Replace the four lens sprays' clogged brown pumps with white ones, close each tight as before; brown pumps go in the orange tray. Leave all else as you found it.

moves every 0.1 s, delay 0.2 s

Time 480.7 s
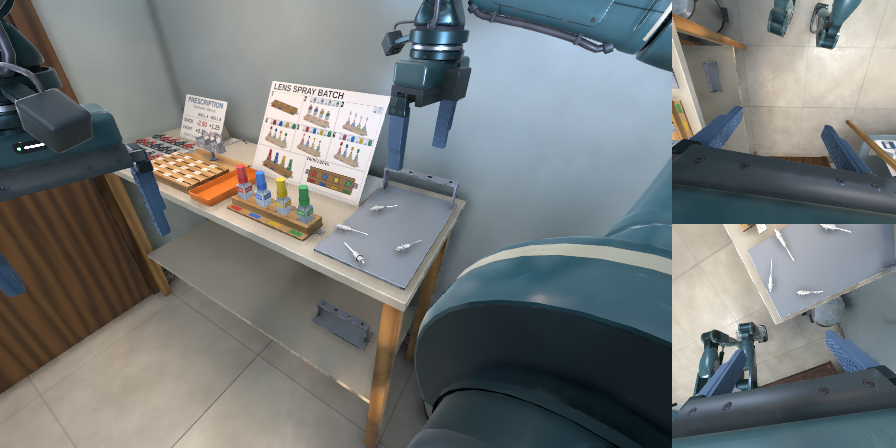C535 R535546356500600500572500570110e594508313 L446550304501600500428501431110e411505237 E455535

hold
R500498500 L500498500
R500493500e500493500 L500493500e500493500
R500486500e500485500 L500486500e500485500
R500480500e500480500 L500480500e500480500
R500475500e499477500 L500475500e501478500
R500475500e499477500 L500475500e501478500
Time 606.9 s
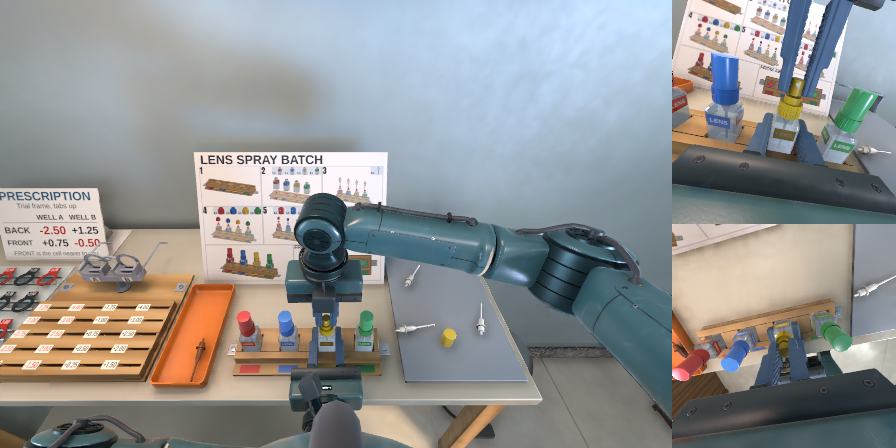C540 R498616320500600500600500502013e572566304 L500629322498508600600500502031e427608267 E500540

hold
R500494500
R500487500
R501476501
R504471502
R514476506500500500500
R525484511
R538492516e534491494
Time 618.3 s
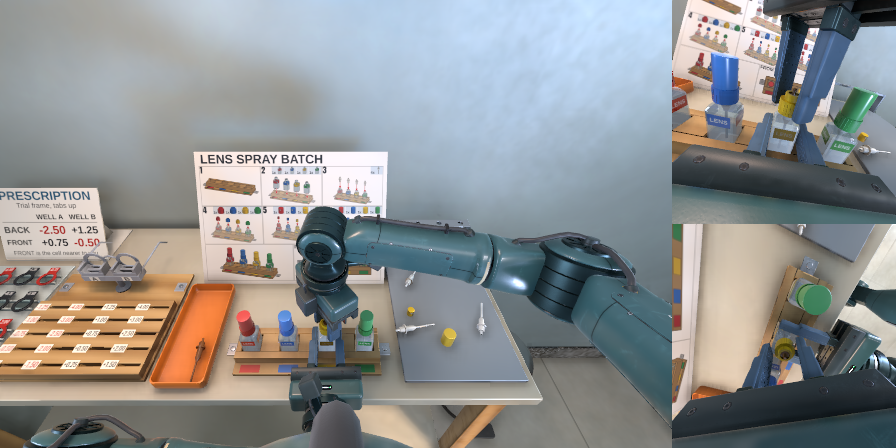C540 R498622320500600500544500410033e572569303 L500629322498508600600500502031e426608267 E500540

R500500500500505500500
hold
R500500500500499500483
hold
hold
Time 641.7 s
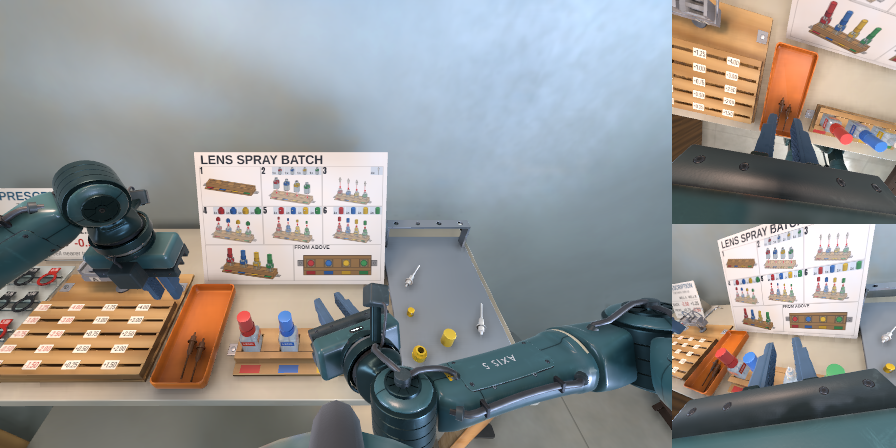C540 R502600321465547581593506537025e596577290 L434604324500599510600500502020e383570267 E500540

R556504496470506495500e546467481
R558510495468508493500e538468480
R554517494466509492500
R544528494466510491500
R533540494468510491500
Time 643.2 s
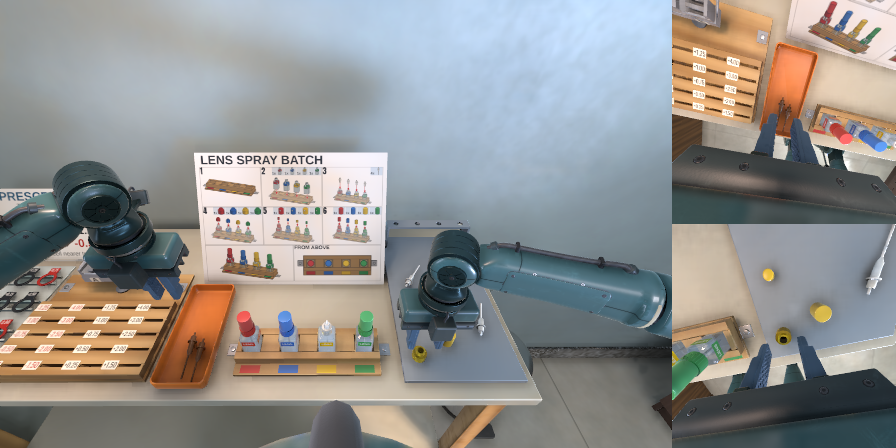C540 R541628316500600500600500501037e611567284 L434604324500599510600500502020e383570267 E500540

R500504500
R500510501
R500518501e498504500
R500522500
R499518500
R500513500
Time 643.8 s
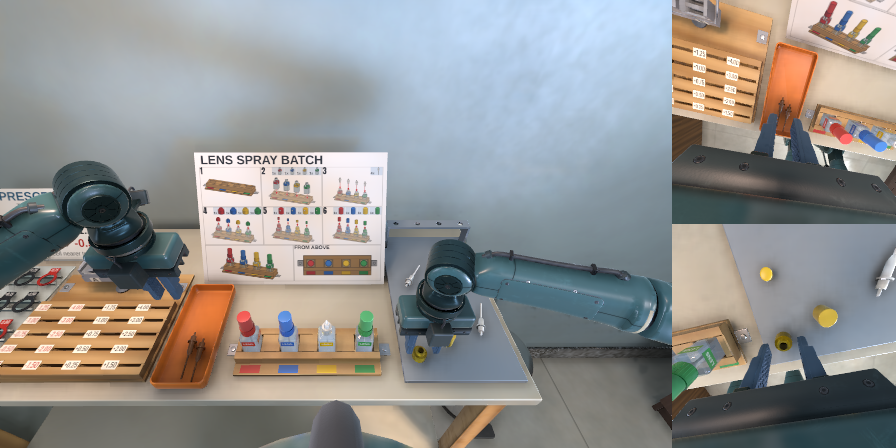C540 R541635316500600500600500501037e610569284 L434604324500599510600500502020e383570267 E500540

R500506500
hold
hold
R500500500500500500478
hold
hold
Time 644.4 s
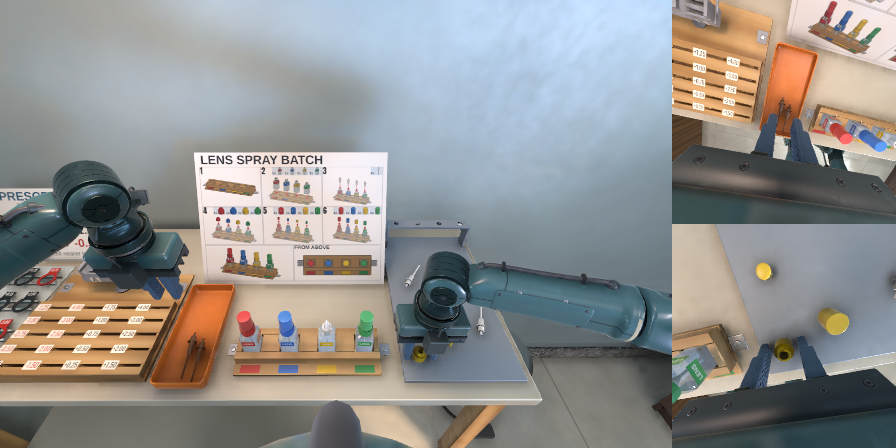C540 R541639316500600500600500501036e609571284 L434604324500599510600500502020e383570267 E500540

hold
hold
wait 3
R500494500
R500485500
R500473501500497500500
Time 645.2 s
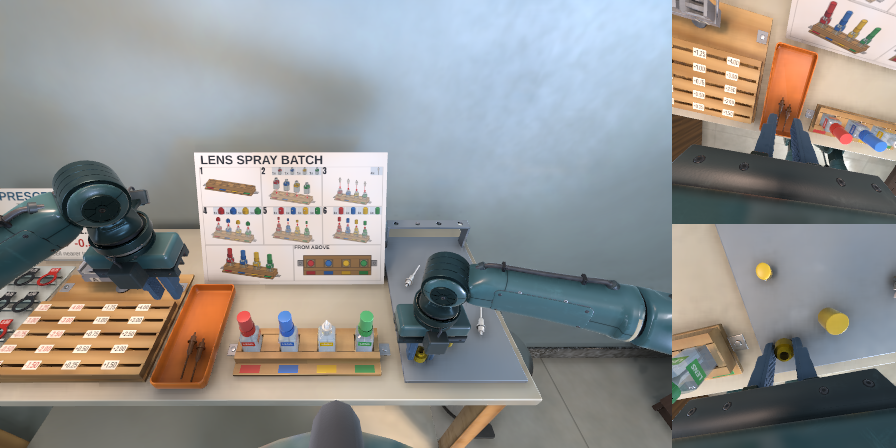C540 R541638316500600500600500501024e609571284 L434604324500599510600500502020e383570267 E500540

R499464501500491500500
R499461500499475500500
R499462500499459501500e502477507
R495465500500451501500e500478508
R491468500500449500500e495481511
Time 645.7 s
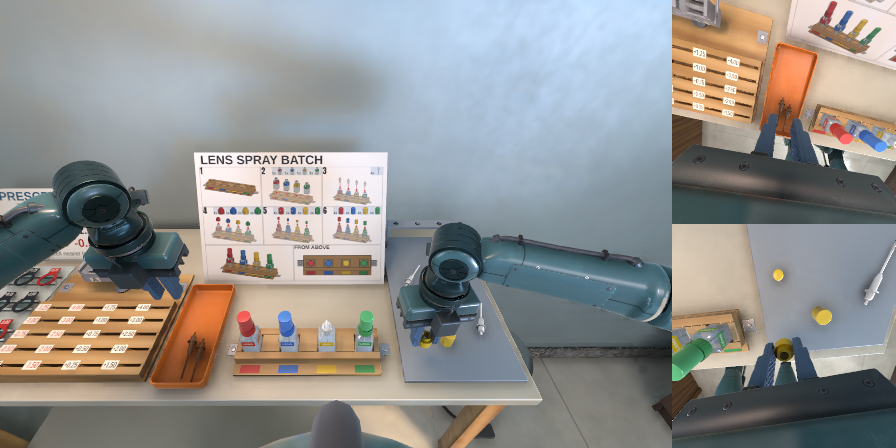C540 R541619316500600500593500538024e611562286 L434604324500599510600500502020e383570267 E500540

R486473501500449500500
R481478502500449501500
R477484503500449501500
R474489503500449500500
R469493503500448501500e473493518
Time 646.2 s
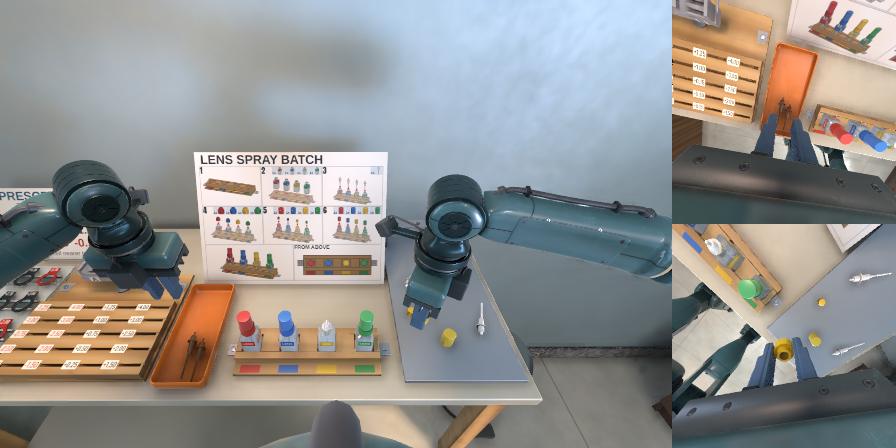C540 R532605317500600500521500598024e605554293 L434604324500599510600500502020e383570267 E500540

R465496503500449501500e471492518
R462498503500449501500
R460500504500449501500
R461501504500449501500
R464501504501450501500
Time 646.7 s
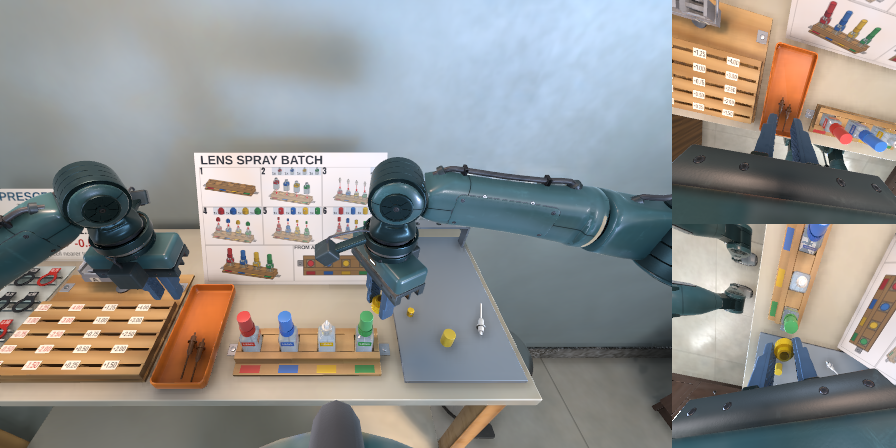C540 R515603318500600499437501578024e587552303 L434604324500599510600500502020e383570267 E500540

R471504503501454502500
R479510502500458502500
R487517501500463501500e488503502
R493521500500468501500
R498517500500477501500
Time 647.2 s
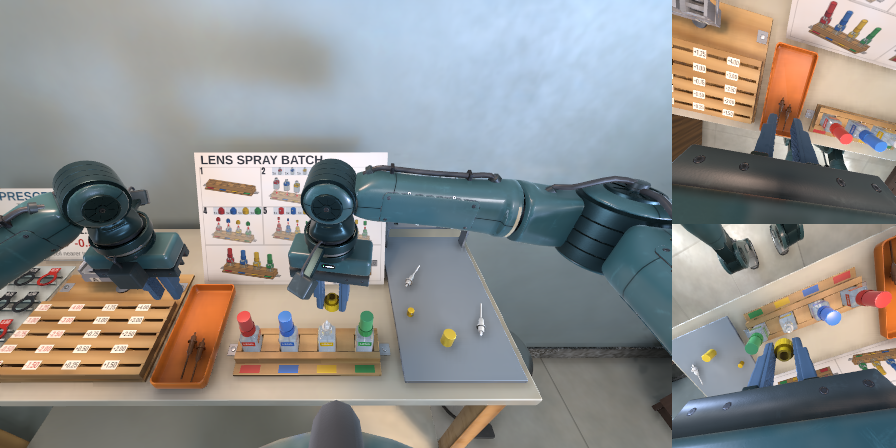C540 R498607320500600500400500494024e574552307 L434604324500599510600500502020e383570267 E500540

R500511500500486500500
R500505500501493500500
hold
hold
hold
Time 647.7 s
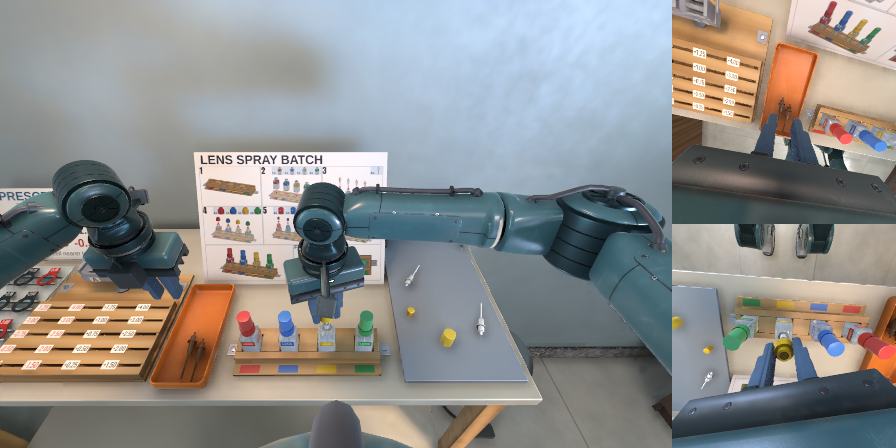C540 R498613320500600500405500469024e573554307 L434604324500599510600500502020e383570267 E500540

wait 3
R501504500
R501508499
R501512498
R501514498
R500512499
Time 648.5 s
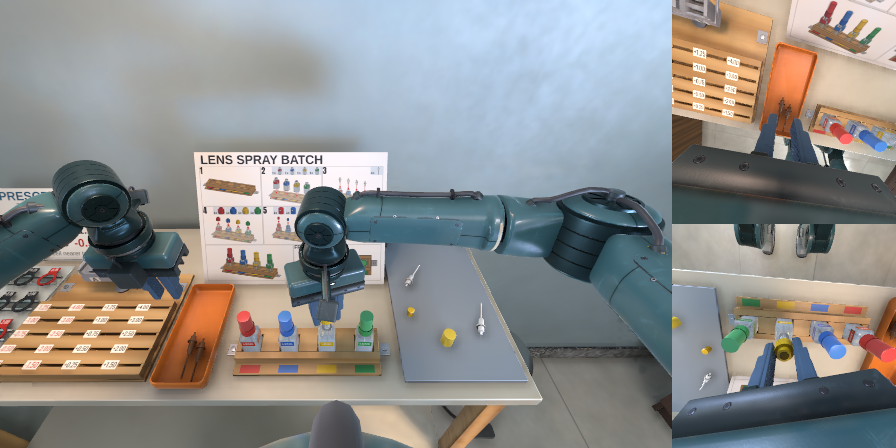C540 R498616319500600500405500469024e573556307 L434604324500599510600500502020e383570267 E500540

R500507500
R500503500
R500501500500500500513
hold
R500500500
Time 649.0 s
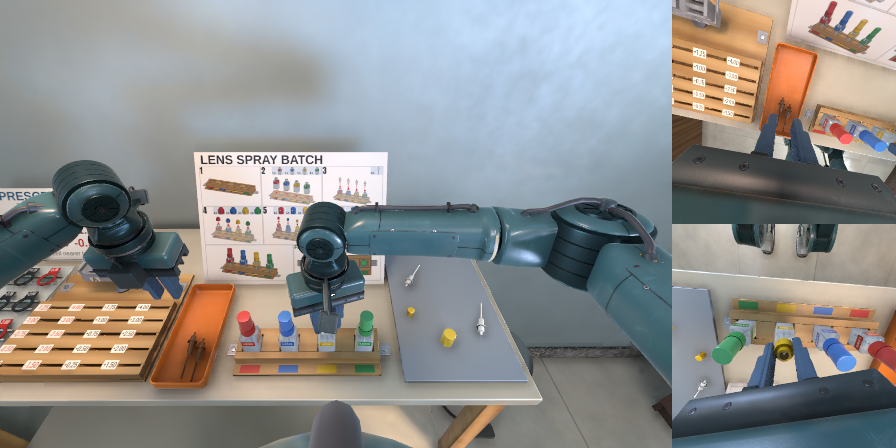C540 R498619319500600500405500469024e573558306 L434604324500599510600500502020e383570267 E500540

hold
hold
hold
hold
hold
hold
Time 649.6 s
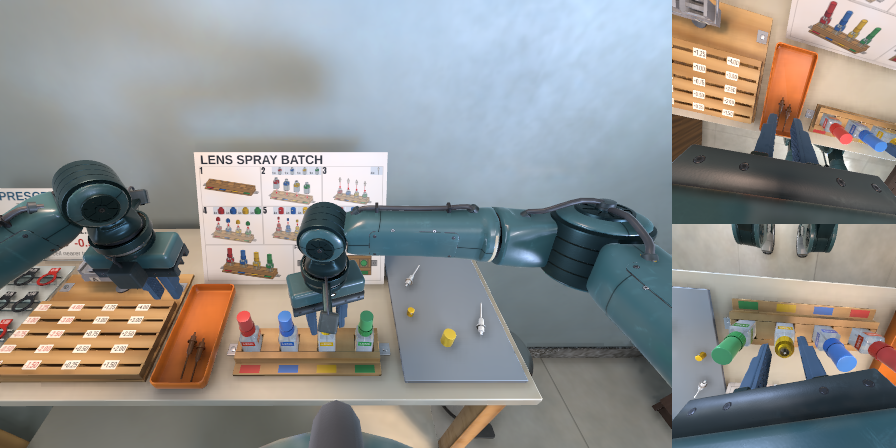C540 R498619319500600500405500469037e573558306 L434604324500599510600500502020e383570267 E500540

R500503500
R500505500
R500504500
hold
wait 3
R499501500
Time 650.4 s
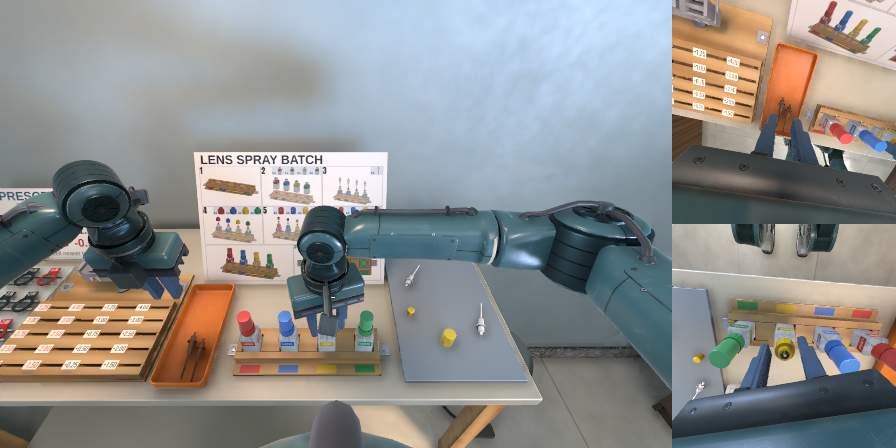C540 R498621319500600500405500469037e573559306 L434604324500599510600500502020e383570267 E500540

R498501501500500500478
hold
hold
hold
hold
hold
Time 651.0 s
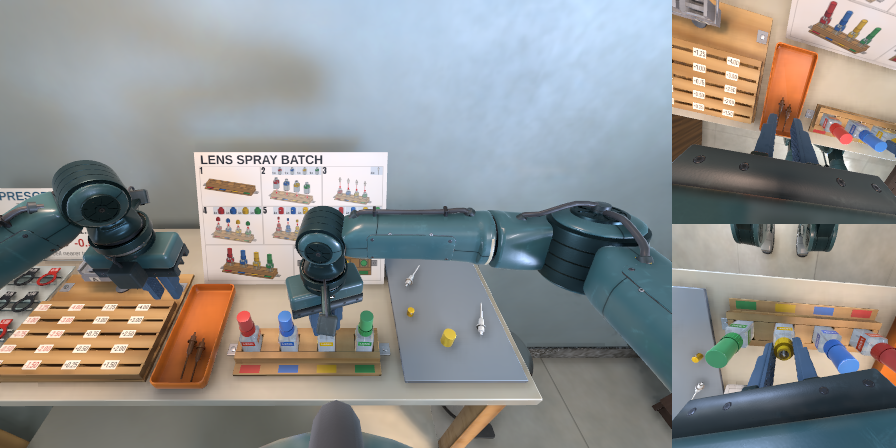C540 R498621319500600500405500469024e572559306 L434604324500599510600500502020e383570267 E500540

R500500500500522500500
R500500500500543499500
R500500499499550499500
R501501499499550499500e499504499
R501501500500551499500
R501500500500551499500
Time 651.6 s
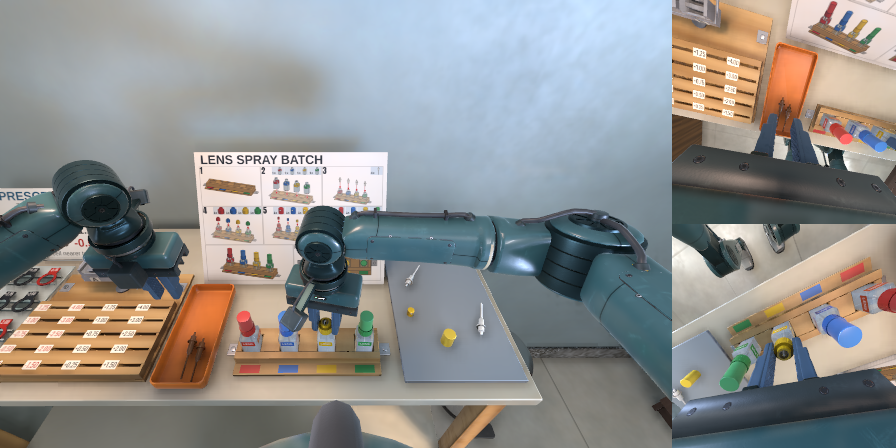C540 R498621319500600500412500547024e573561305 L434604324500599510600500502020e383570267 E500540

R501500500500551498500
R501501500500551498500
R501501500499551499500
R501501500499551499500
R500501499499551498500
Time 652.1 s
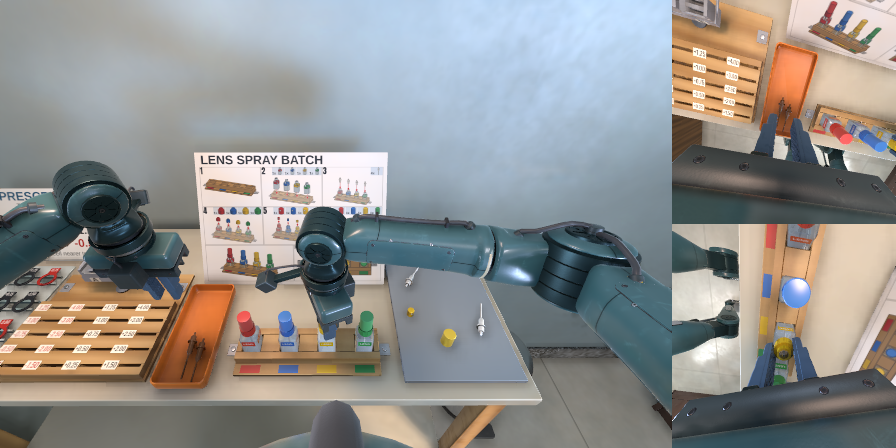C540 R498621319499600500481500598024e573566304 L434604324500599510600500502020e383570267 E500540

R500501499500551498500
R500501499499550499500
R500501499499550499500e499508497
R500501499499551499500
R500501499499550499500
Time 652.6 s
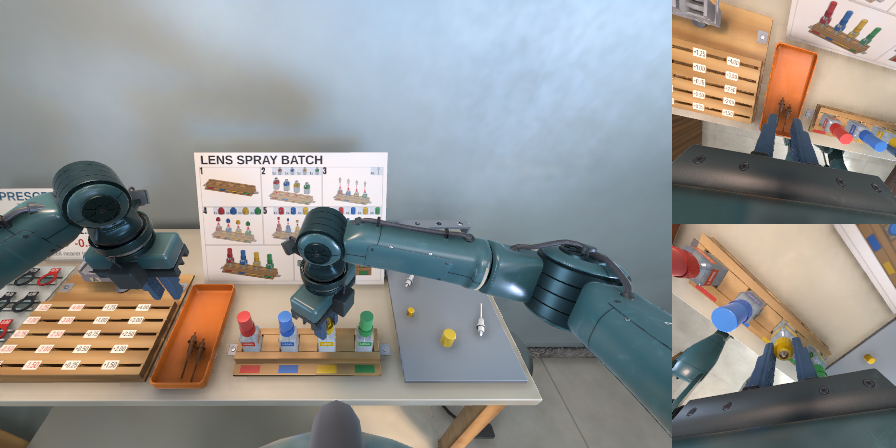C540 R498621319500600500577500564024e572571302 L434604324500599510600500502020e383570267 E500540

R500501500499551499500
R500501500500551500500
R500501500500551500500
R500501500500550499500
R500501500500551499500e497508496
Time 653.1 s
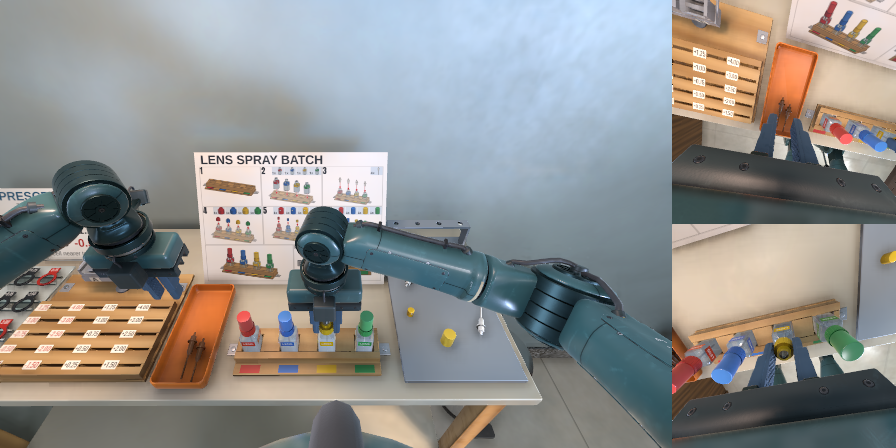C540 R498621319500600500598500482024e571578299 L434604324500599510600500502020e383570267 E500540

R500501500500551499500e500500500
R501501500500551499500
R501501500500550499500
R501501500500540499500e497509495
R501501500500528499510
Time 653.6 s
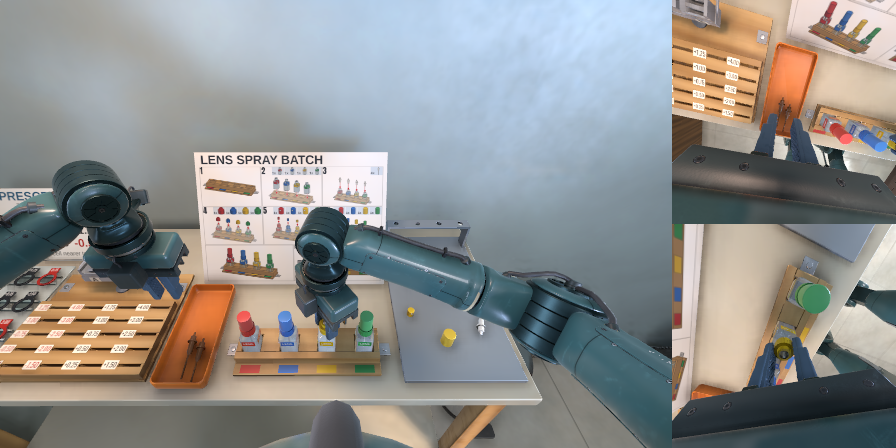C540 R498622319499600500541500409024e569582297 L434604324500599510600500502020e383570267 E500540

R501501500500515499509
R500500500500505500500
hold
R499500500500496500500
R500500500500478500500
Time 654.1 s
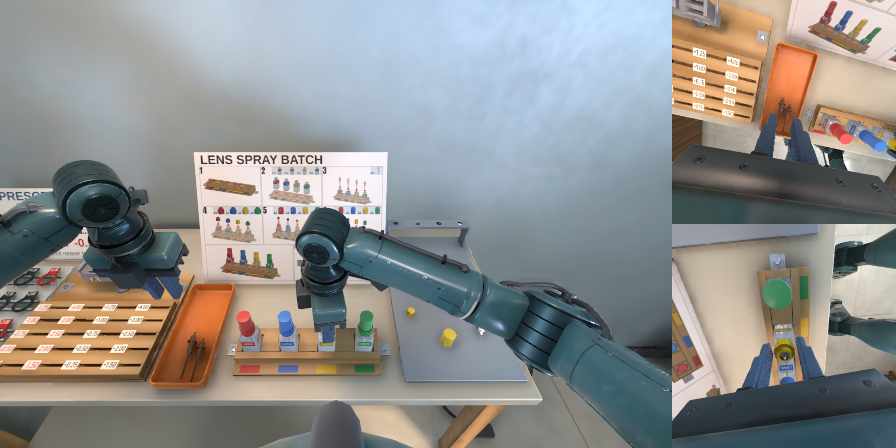C540 R498622319499600500515500401033e569584296 L434604324500599510600500502020e383570267 E500540

R500500500500459501500
R500500500499451501500e505485508
R500500500500449500500
R500499500500449501500
R500500500499449501500
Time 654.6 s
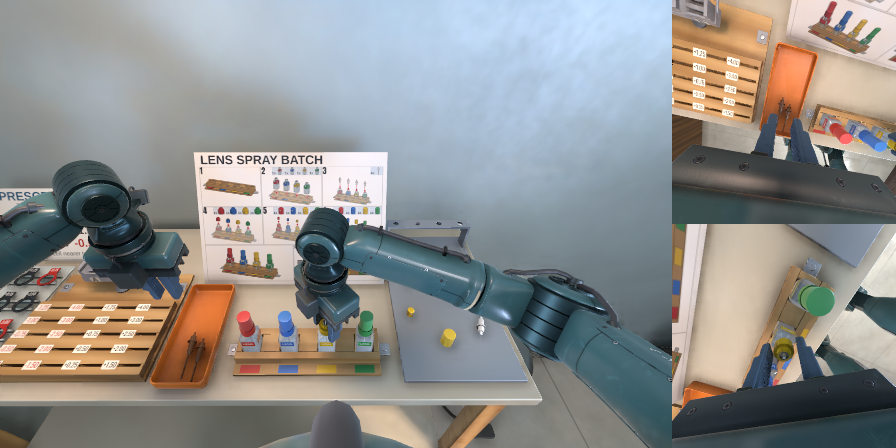C540 R498622319500600500576500436033e570579299 L434604324500599510600500502020e383570267 E500540

R500500500500449501500
R500500500500449501500e503487506
R500499500500449501500
R500499500500449501500
R500500500500449501500
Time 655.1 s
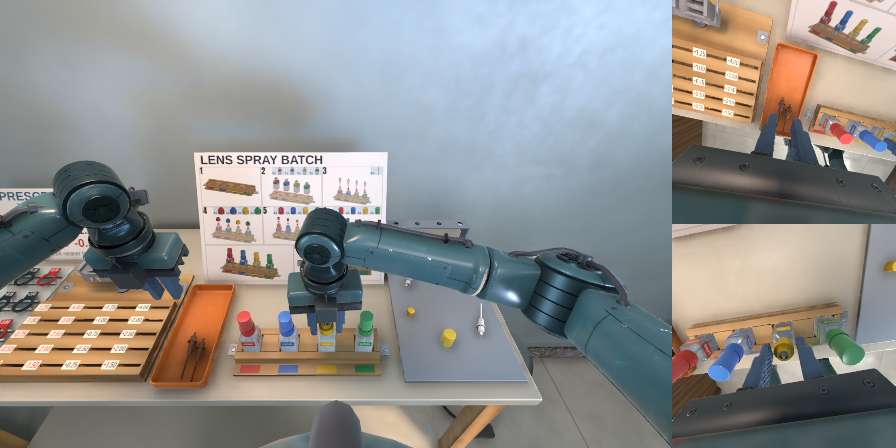C540 R498622319500600500596500527033e572572302 L434604324500599510600500502020e383570267 E500540

R500500500500448501500
R500500500500448501500e500487505
R500500500500449500500
R500500500500449501500
R499500500499449501500
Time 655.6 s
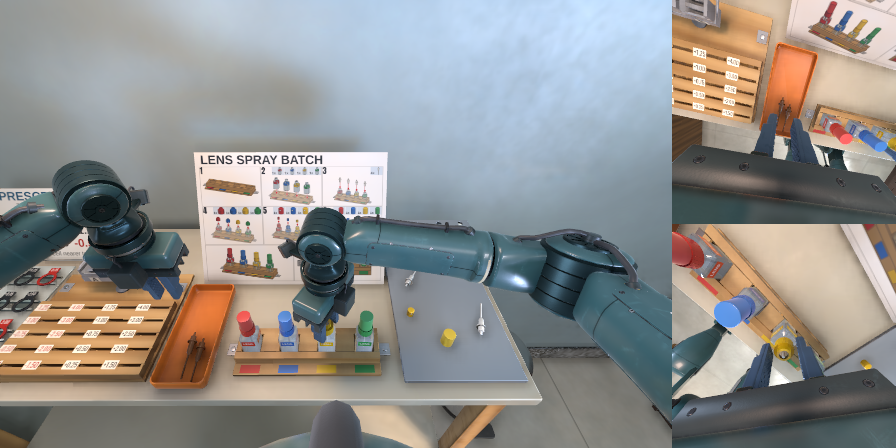C540 R498622319500600500521500598033e573566304 L434604324500599510600500502020e383570267 E500540

R500499500500449501500
R500500500500449501500
R500500500500449501500e500489503
R499500500500449501500
R500500500500449501500
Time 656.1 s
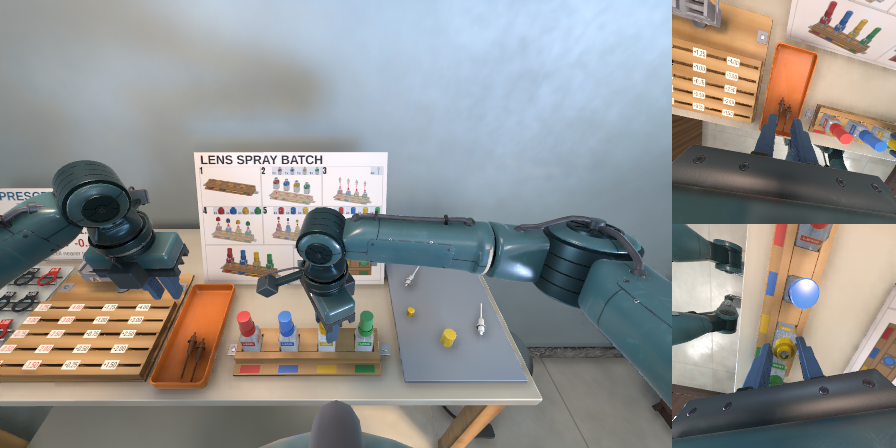C540 R498622319500600500430500572033e573562305 L434604324500599510600500502020e383570267 E500540

R500500500500451501500
R500500500500459501500
R500500500500471501500
R500500500500485500500
hold
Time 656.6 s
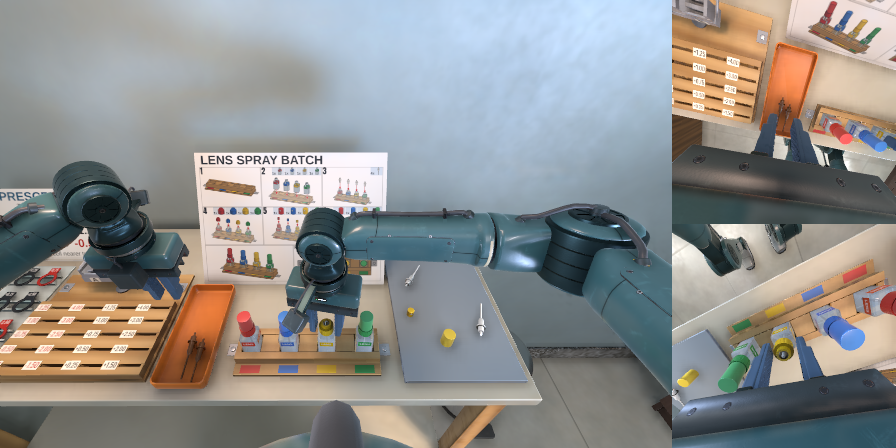C540 R498622319500600500400500509033e573559306 L434604324500599510600500502020e383570267 E500540

hold
R500500500500500500483
hold
hold
hold
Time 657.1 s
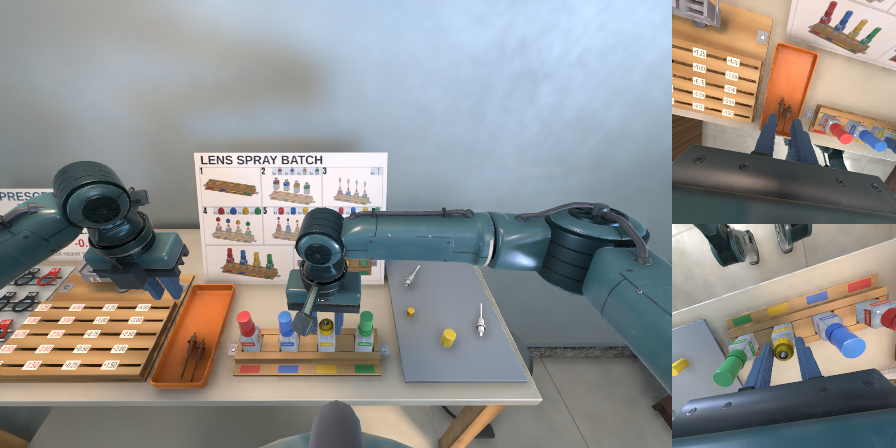C540 R498622319500600500400500505025e572559306 L434604324500599510600500502020e383570267 E500540

hold
hold
R500500500500522500500e501500500
R500500500500544500500
R500500500500550499500
R500500500500551499500
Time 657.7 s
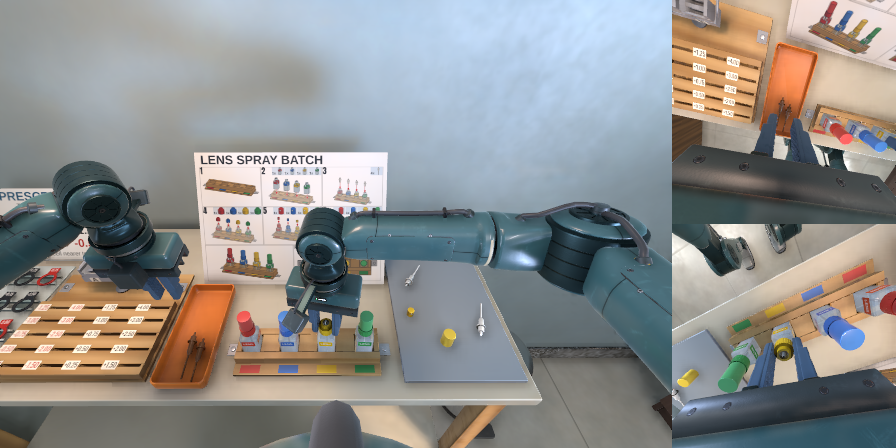C540 R498622319500600500407500537025e573560306 L434604324500599510600500502020e383570267 E500540

R501500500500552499500
R501500500500551499500
R501501500499551498500
R500501500499551498500e498504499
R500501500500552499500
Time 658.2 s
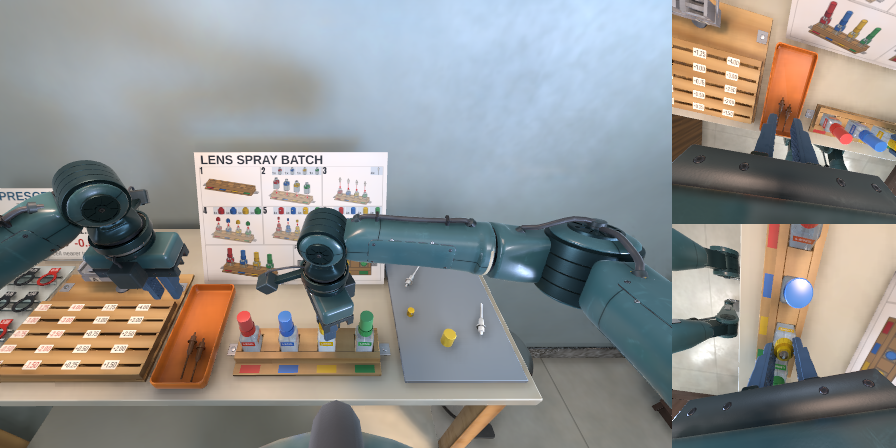C540 R498622319500600500478500598025e573565304 L434604324500599510600500502020e383570267 E500540

R501500499500551499500
R501500499499551499500
R500501500499551499500
R500501500500551499500
R500500499500551499500
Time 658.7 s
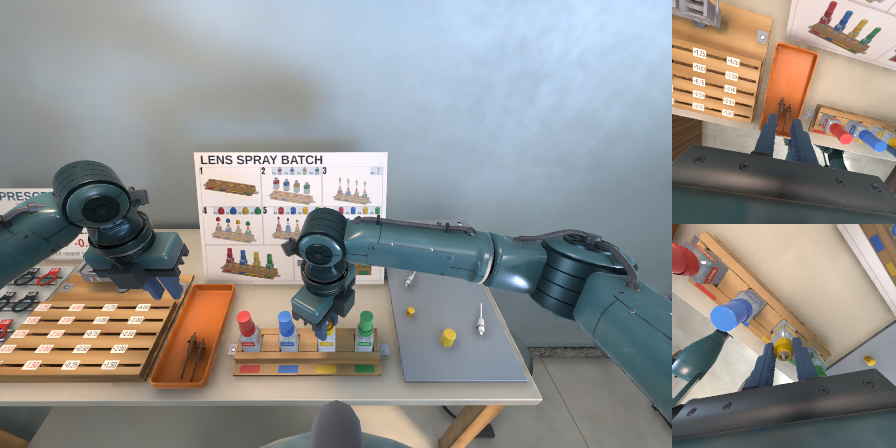C540 R498622319500600500569500572025e572569303 L434604324500599510600500502020e383570267 E500540

R500500500500551499500
R500500500500552499500
R500501500500552499500e499509496
R501501500500551499500
R501501500500551499500
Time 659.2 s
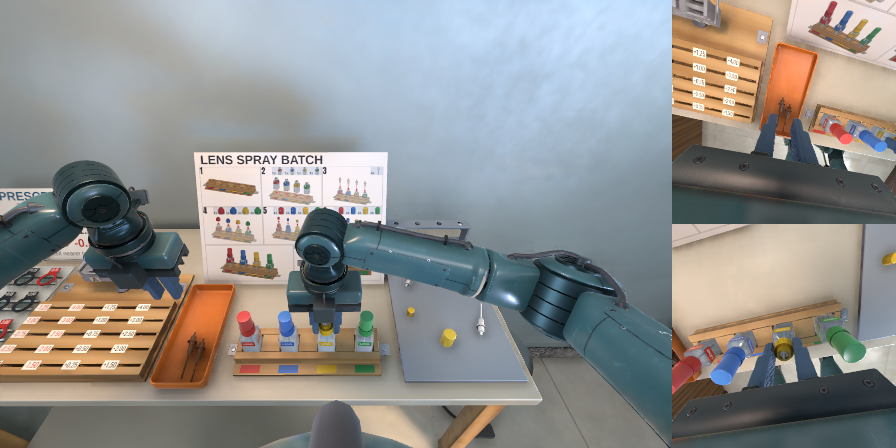C540 R498622319500600500598500482025e571575300 L434604324500599510600500502020e383570267 E500540

R501501500500552499500
R501501500500551499500
R500501500500549499500
R500501500500540499500
R500501500500529499510e498505497
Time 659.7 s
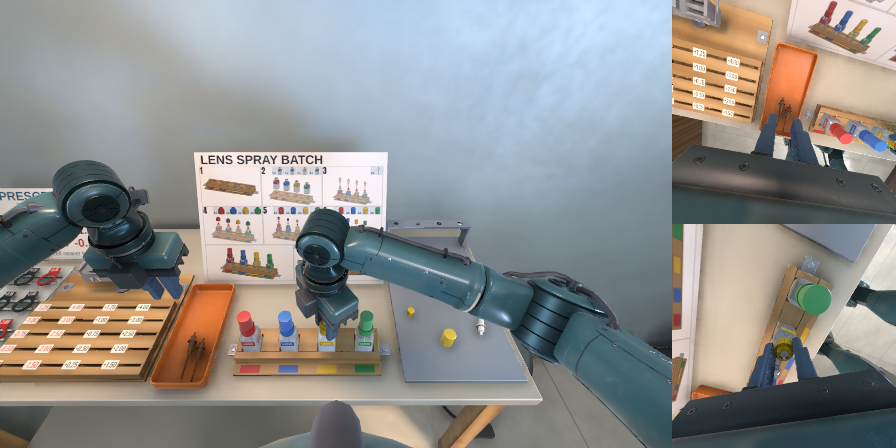C540 R498622319500600500534501406025e569582297 L434604324500599510600500502020e383570267 E500540

R501501499499516500508
hold
hold
R499499501501496500500
R499499501501478500500
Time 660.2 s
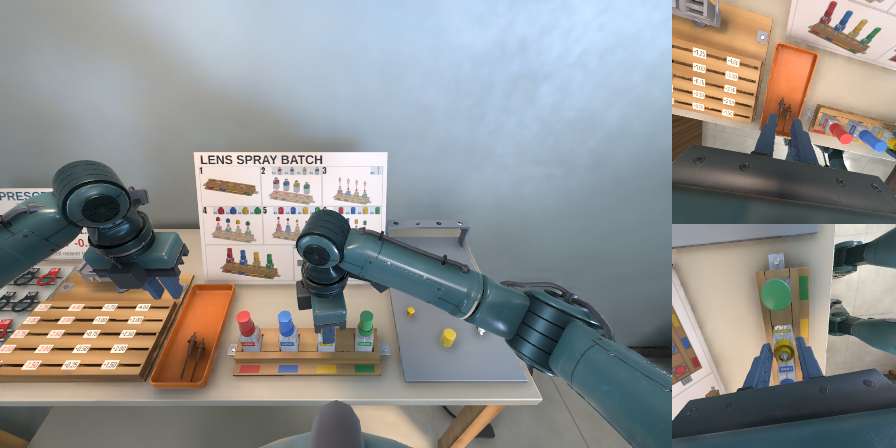C540 R498622319500600500515500401033e569584296 L434604324500599510600500502020e383570267 E500540

R500500500500459501500
R500500500499451501500
R500500500500449501500e504485508
R500500499500449501500
R500499500500449501500
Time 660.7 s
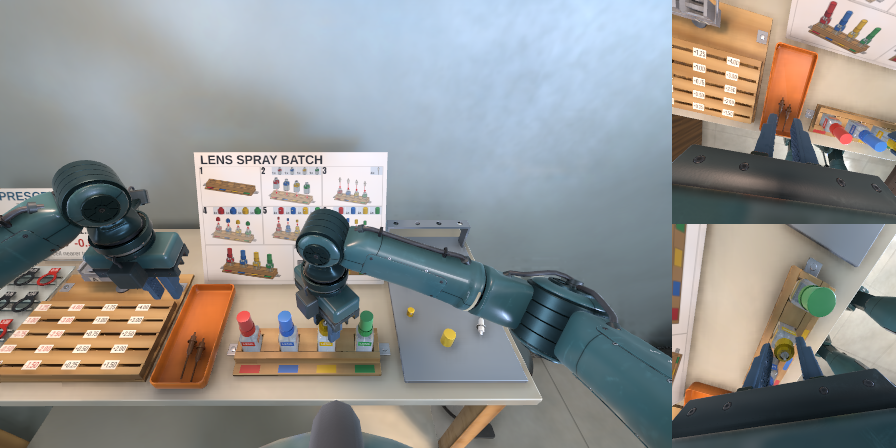C540 R498623319500600500582500443033e571579299 L434604324500599510600500502020e383570267 E500540

R500500500500449501500
R500500500500450500500
R500500500500448500500e501486506
R500500500500448501500
R500500500499449501500
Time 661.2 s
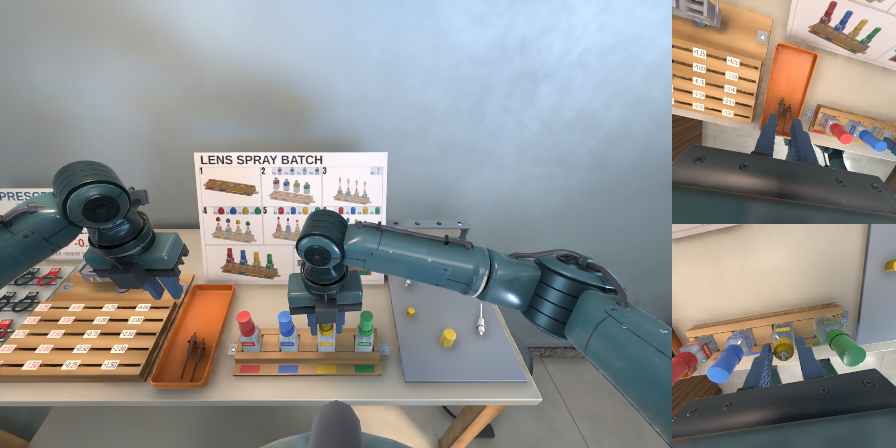C540 R498623319500600500596500527033e572572302 L434604324500599510600500502020e383570267 E500540

R500499500500449501500
R499499500500449501500
R500500500500449501500e501489504
R500500500500449501500
R500500500500450501500
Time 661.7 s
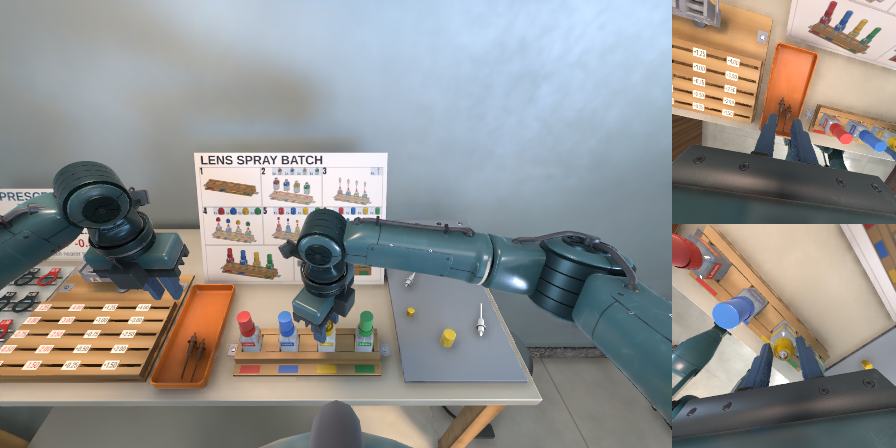C540 R498623319500600500530500595033e573567304 L434604324500599510600500502020e383570267 E500540

R500500500500449501500
R500500500500448501500e500490503
R500500500500449501500
R500499500500449501500
R499500499500449501500
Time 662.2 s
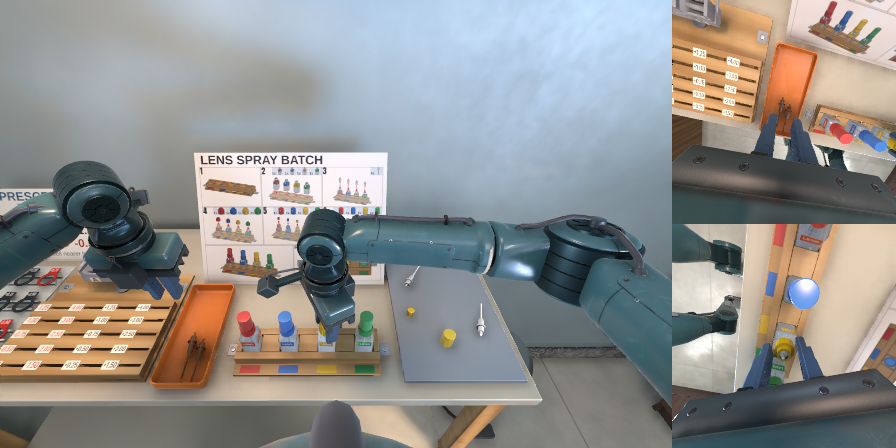C540 R498623319500600500438500579033e573562305 L434604324500599510600500502020e383570267 E500540

R499500500501450501500
R500500500501460501500e499493502
R500500500500472500500
R500500500500484500500
hold
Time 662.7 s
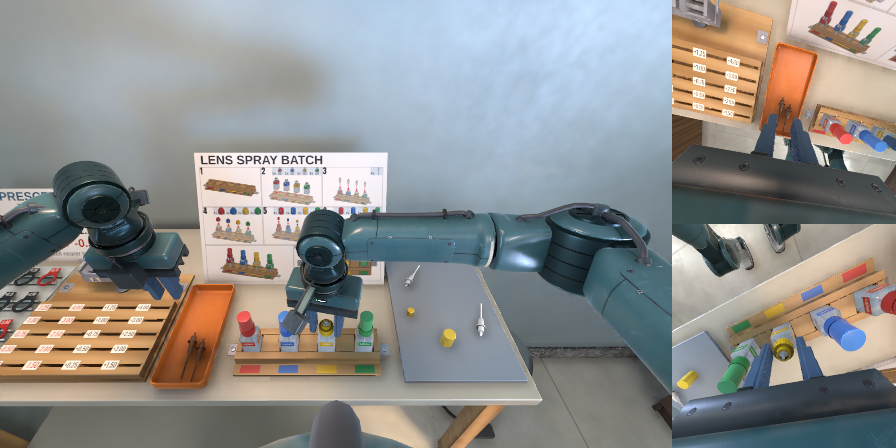C540 R498623319500600500400500507033e572559306 L434604324500599510600500502020e383570267 E500540

hold
R501500500500501500483
hold
R500500500
hold
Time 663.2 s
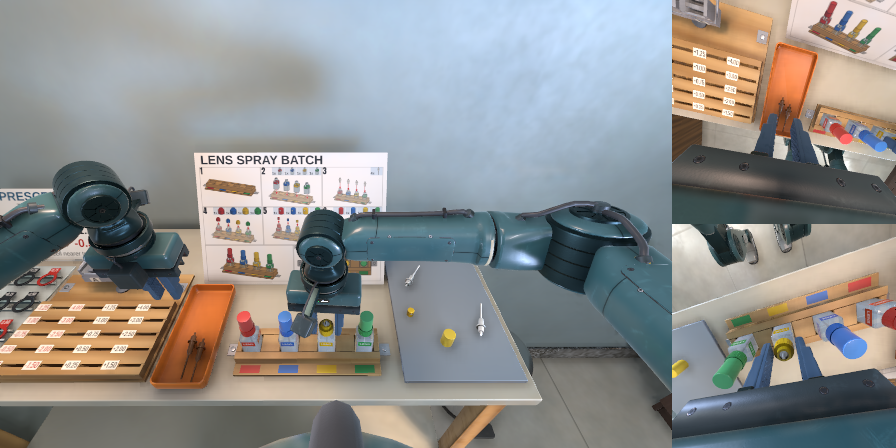C540 R498623319500600500400500506025e573559306 L434604324500599510600500502020e383570267 E500540

hold
hold
R500500500500519500500
R500500500500537499500
R500500500500543499500
R500500500500544499500e500504499
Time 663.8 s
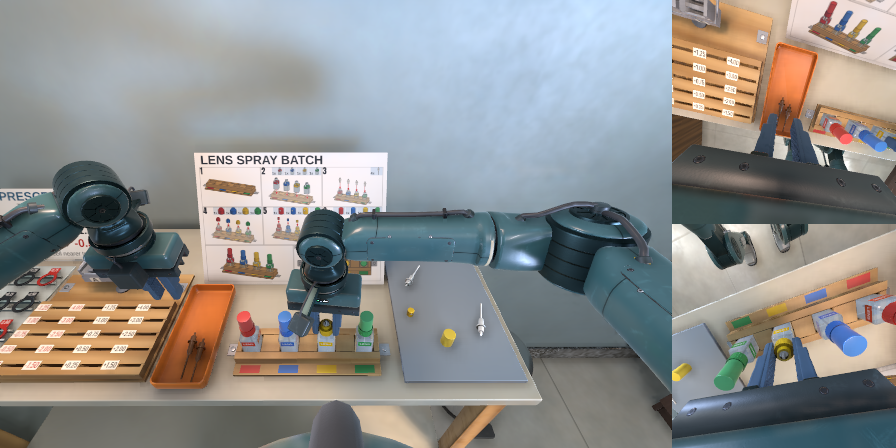C540 R498623319500600500403500525024e572560306 L434604324500599510600500502020e383570267 E500540

R501500500499545499500
R501500500499545499500
R501501500500545499500
R500501500500544499500
R501500500500544499500
